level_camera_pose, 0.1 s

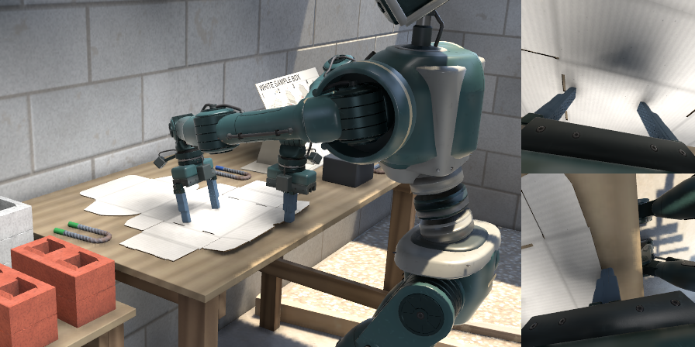R 92 595 1554, 0 100 0, 85 0 -53, 0. L -123 601 1590, 22 97 -13, 52 0 85, 110. Base. Camera 1398, 1 30 95, 100 -4 0
R523649639500600500585500447000 L469650648522597487552500585110 B500500500

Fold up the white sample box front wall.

R521645640499600500585501447000 L470654647522597487553499585110
